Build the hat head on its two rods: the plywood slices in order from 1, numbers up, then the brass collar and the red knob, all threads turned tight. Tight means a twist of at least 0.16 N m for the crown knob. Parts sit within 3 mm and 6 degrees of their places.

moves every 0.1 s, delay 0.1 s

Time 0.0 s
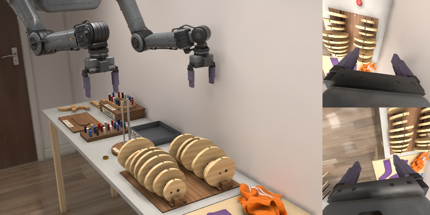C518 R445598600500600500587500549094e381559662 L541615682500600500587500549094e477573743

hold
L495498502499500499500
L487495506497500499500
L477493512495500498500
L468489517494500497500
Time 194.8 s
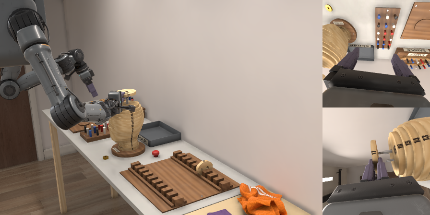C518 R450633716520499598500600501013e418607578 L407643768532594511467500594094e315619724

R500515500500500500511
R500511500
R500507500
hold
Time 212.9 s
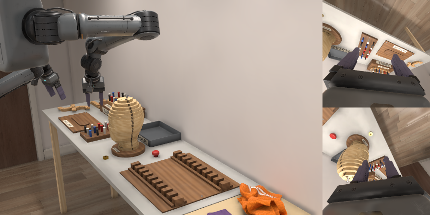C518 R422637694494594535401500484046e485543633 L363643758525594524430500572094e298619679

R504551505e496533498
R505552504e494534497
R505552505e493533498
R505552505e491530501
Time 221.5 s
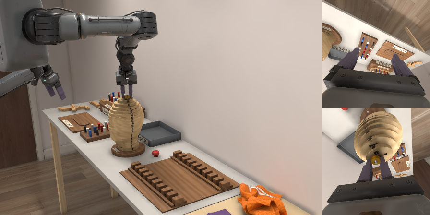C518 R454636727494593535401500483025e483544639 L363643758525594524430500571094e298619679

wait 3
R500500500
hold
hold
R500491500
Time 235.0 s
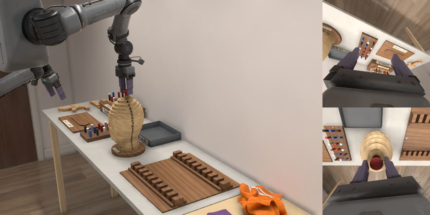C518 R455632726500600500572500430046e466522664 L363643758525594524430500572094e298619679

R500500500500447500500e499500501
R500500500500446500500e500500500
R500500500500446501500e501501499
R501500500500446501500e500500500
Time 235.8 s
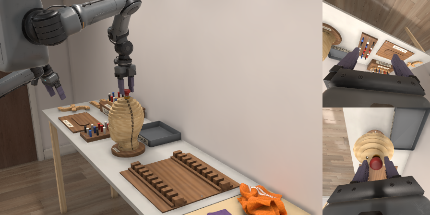C518 R455632726500600499566500575046e466522664 L363643758525594524430500572094e298619679

R500500500500446501500
R500500500500446500500
R500500501500450500500
R500500500500469500500
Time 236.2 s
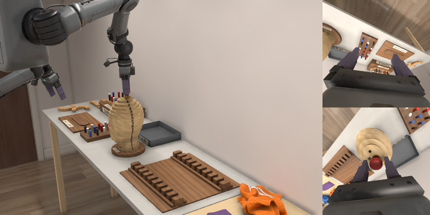C518 R455632726500600500491500600046e464519665 L363643758525594524430500571094e298619679

hold
hold
R500500500500500500460
R500500500500500500460
R500500500500500500460
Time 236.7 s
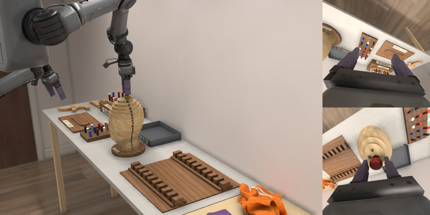C518 R455632726500600500473500596046e463517666 L363643758525594524430500571094e298619679

hold
R500500500500500500465
hold
R500500500500504500500
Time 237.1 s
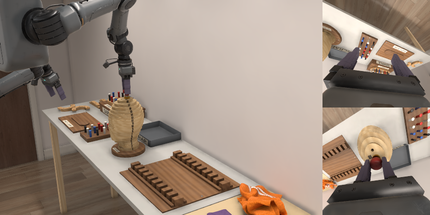C518 R455632725500600500473500596034e463517666 L363643758525594524430500571094e298619679

R500500500500523500500
R499500501500543500500
R499500501500552500500
R499500501500553500500
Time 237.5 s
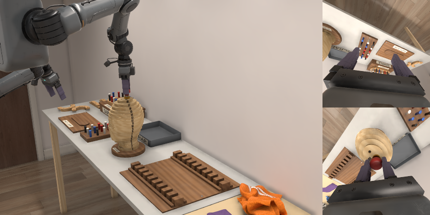C518 R455632725500600500517500599034e465519665 L363643758525594524430500572094e298619679

R499500501500553500500
R499500501500554500500
R499500501501554500500
R499500501501554500500
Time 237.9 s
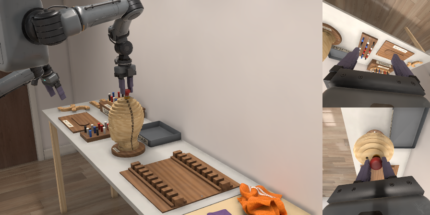C518 R455632725500600499583500556034e468526663 L363643758525594524430500572094e298619679

R500500501500554500500
R500500501500553500500
R500500501500553500500
R500500501500554500500e502506498
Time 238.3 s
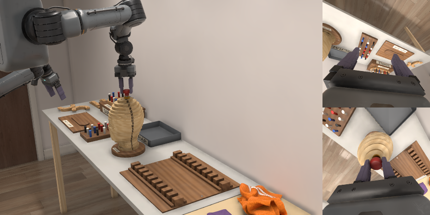C518 R455632725500600500598500479034e471533660 L363643758525594524430500571094e298619679

R500500501500554500500e501501499
R500500501500553499500e499497501
R500500501500554499500
R500500501500554500500e500499500
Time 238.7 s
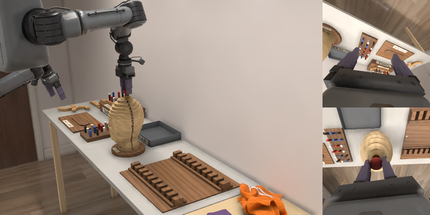C518 R455632725500600500552500414034e472535660 L363643758525594524430500571094e298619680

R500500501500554500500e499497501
R500500501500554500500e499497501
R500500501500554500500e500501500
R500500501499553500500e500501501
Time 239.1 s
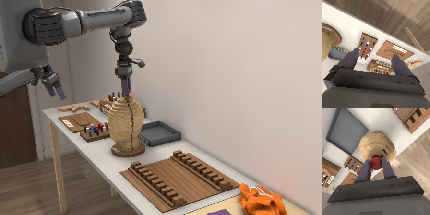C518 R455632725500600501473501404034e472535660 L363643758525594524430500572094e298619680

R500500501499554500500e499501502
R500500501499554500500e499499502
R500500501500554500500e499500501
R500500501500554500500e500502500
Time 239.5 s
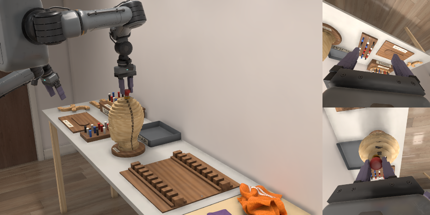C518 R455632725501600500411501454034e471535660 L363643758525594524430500571094e298619679

R500500501500554500500e500500500 Le501500499
R500500501500554500500e501500500
R500500501500553500500
R500500501500550500500
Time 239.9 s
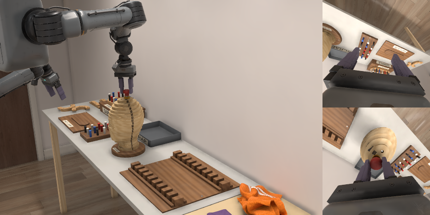C518 R455632725500600500405501532034e471535660 L363643758525594524430500572094e298619679

R500500501500531500500
R500500501500511500500
hold
hold
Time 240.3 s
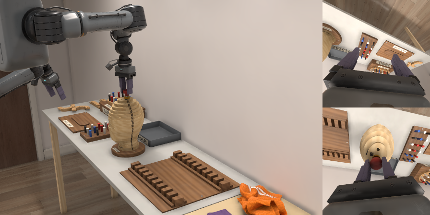C518 R455632725500600499424500565034e472539659 L363643758525594524430500571094e298619679

R500500501500500500512
hold
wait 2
R500500500
R500500499500499500500
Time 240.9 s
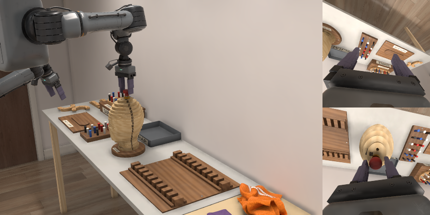C518 R455632726500600500425500566046e472539660 L363643758525594524430500571094e298619679

R500500499500496500500
R500500500500477500500e499490502
R500500500500457500500
R500499500500448500500
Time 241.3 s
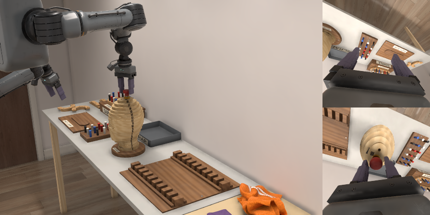C518 R455632726500600500411500546046e472537660 L363643758525594524430500571094e298619679

R500500500500447500500
R500500500501446500500e497484502
R500500500500446500500
R500500500500446500500
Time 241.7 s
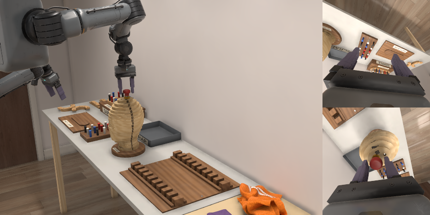C518 R455632726501600500406501467046e470531661 L363643758525594524430500572094e298619679

R500500500500447501500
R500500499500447500500e494484504
R500500500500446500500
R499500500500446500500
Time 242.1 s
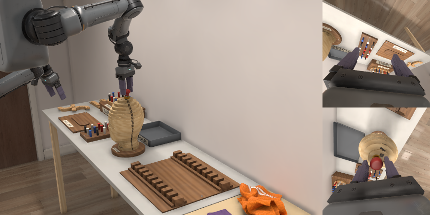C518 R455632725500600500459500409046e468525663 L363643758525594524430500572094e298619679

R500500500500447500500e497494502
R500499500500447500500e500499500
R500500500500446501500e500500500
R500500500500446501500e500498499
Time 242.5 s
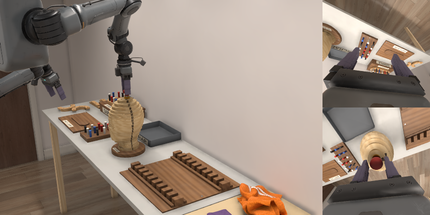C518 R454632726500600500538500407046e466522664 L363643758525594524430500572094e298619679

R500500500501446500500e501501499
R500500500501446500500e500500500
R500501500500447500500e500500500
R500500500500447500500e500502501
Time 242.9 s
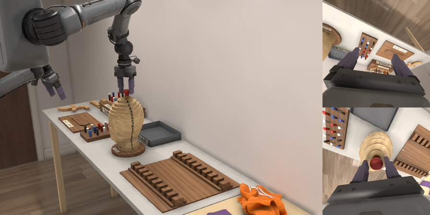C518 R455632726500600500593500464046e466521664 L363643758525594524430500571094e298619679

R500500500500446500500e500499500
R501500500500446500500e499499501
R500500500500446500500e500501500
R500500500500446500500e500500500
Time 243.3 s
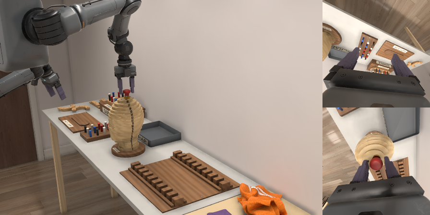C518 R455632726500600500590500543046e466521664 L363643758525594524430500571094e298619679

R500500500500447501500e500499500
R500500500500447501500e500500500
R500500500500446500500
R500500500500446500500
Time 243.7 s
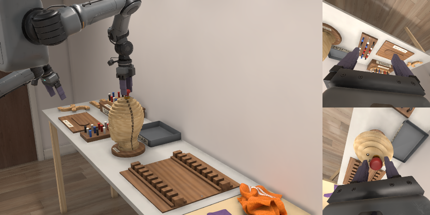C518 R455632726500600500531500595046e466521664 L363643758525594524430500571094e298619679

R500499500500450500500
R500500500500469500500
R500500500500489500500
hold
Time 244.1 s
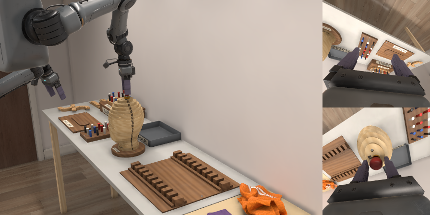C518 R455632726500600500473500596046e462517666 L363643758525594524430500572094e298619679

R500500500500500500460
R500500500500501500460
R500500500500501500460
hold
hold
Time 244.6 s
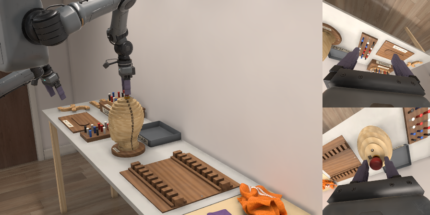C518 R455632726500600500473501596044e462517666 L363643758525594524430500572094e298619679

R500500500500500500464
R500500500500503500500
R500500501500522500500
R500500501500543500500
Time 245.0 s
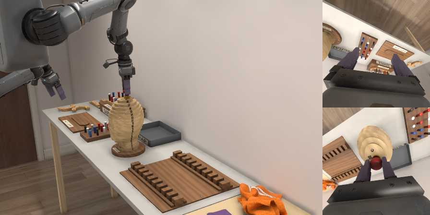C518 R455632725500600499479501598034e463517666 L363643758525594524430500571094e298619679

R500500501500552500500
R500500501500554500500
R500500501500554500500
R500500501500554500500
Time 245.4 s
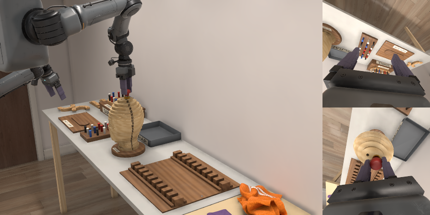C518 R455632725500600499554501584034e467523664 L363643758525594524430500571094e298619679

R500500501500553500500
R500500501500553500500
R500500501500554500500
R500500501500554500500
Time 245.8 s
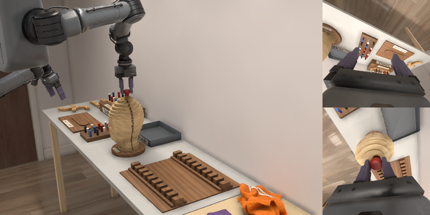C518 R455632725499600500598501519034e470530661 L363643758525594524430500572094e298619679

R500500501500554499500
R500500501500554499500e500504500
R500500501500553500500
R500500501500553500500e500499500
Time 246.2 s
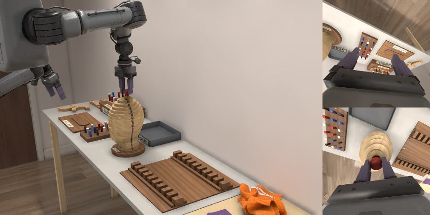C518 R455632725500600500581501442034e472535660 L363643758525594524430500572094e298619679

R500500501499554499500
R500500501499554500500e500499501
R500500501500554500500e498499501
R500500501499554499500e498498503
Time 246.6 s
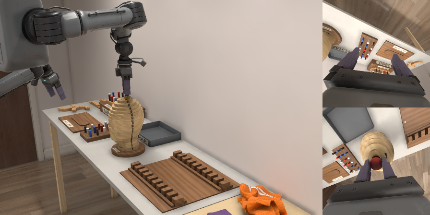C518 R455632725500600501513501401034e472536659 L363643758525594524430500571094e298619679

R500500501499554500500e499500502
R500500501500553500500e499499501
R500500501500553500500e499499501
R500500501500554500500e499500501
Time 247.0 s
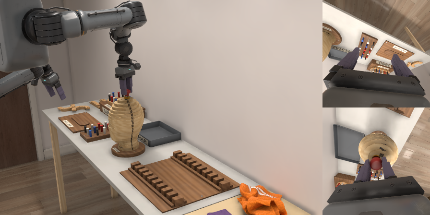C518 R455632725500600500438501422034e472535660 L363643758525594524430500571094e298619679

R500500501500554500500e499500501
R500500501500554500500e499501501
R500500501500554500500e498497502
R500500501500554500500
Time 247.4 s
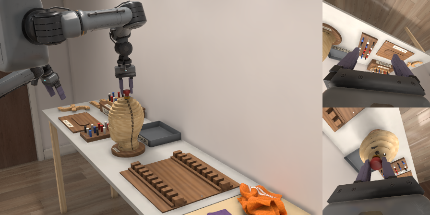C518 R455632725501600500400501492034e472535660 L363643758525594524430500572094e298619679

R500500501500554500500e501507499
R500500501500550500500
R500500501500531500500
R500500501500511500500
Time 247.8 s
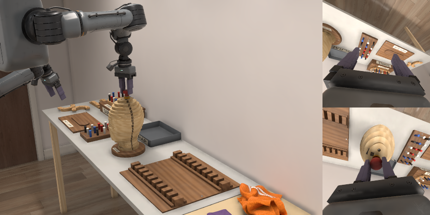C518 R455632725500600500422501562034e472538660 L363643758525594524430500571094e298619679

hold
hold
R500500501500500500512
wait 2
R500500501500499500500
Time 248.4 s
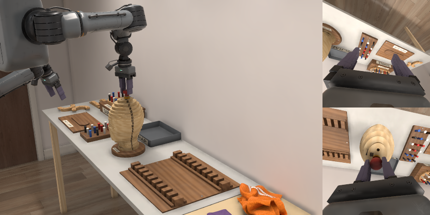C518 R455632725500600500425500566034e472538659 L363643758525594524430500571094e298619679

hold
hold
R500499500500488500500
R500499500500466500500
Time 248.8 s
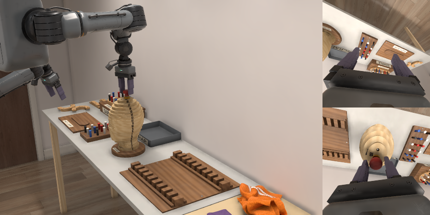C518 R455632726500600500424500565046e472538660 L363643758525594524430500571094e298619679

R500500500500451500500
R500501499500447500500e497485503
R500500500500446500500
R500500500500446500500
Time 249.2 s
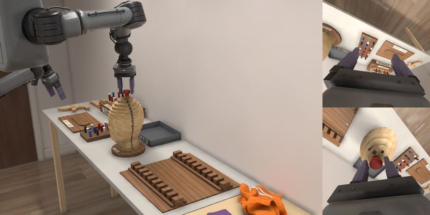C518 R455632726501600500400501507046e471534660 L363643758525594524430500571094e298619679

R499500500500447501500e496485503
R500500500500447501500
R501499500500446500500
R500500500500446500500
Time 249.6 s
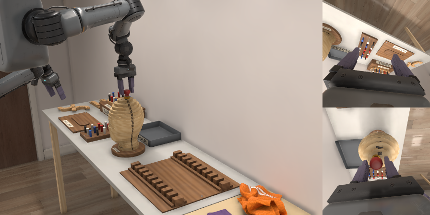C518 R455632726500600500426500433046e469528662 L363643758525594524430500572094e298619679

R499500500500447500500e492482505
R500500500501447500500e495489503
R500500500500446500500e499497500
R500500499500446500500e500500500
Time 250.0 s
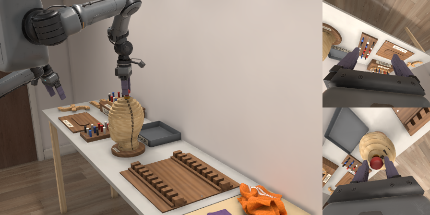C518 R455632726500600500498500400046e466522664 L363643758525594524430500571094e298619679

R500500500500446500500e501500499
R501500500500447500500
R500500500500447500500e499499501
R500500500500446501500e502502498
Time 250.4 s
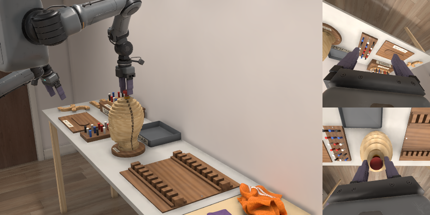C518 R455632726500600500571500430046e466521664 L363643758525594524430500572094e298619679

R500500500500446501500e501501499
R500500500500446500500e500500500
R500500500501446500500e501500499
R500501500500447500500e500500500
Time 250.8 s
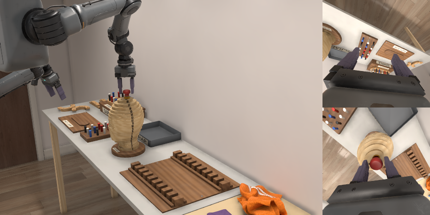C518 R455632726500600500600500504046e466522664 L363643758525594524430500572094e298619679

R500500500500447500500e499499501
R500500500500446500500e500501500
R500500500500446500500e499500501
R500500500500446501500e499499501
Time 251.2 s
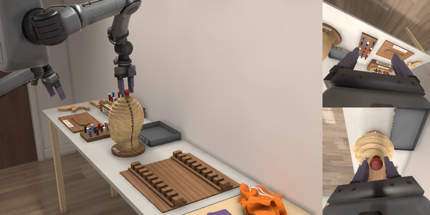C518 R455632726500600500566500575046e466522664 L363643758525594524430500571094e298619679

R500499500500446501500
R500500500500447500500
R500500500500459500500
R500500500500480500500
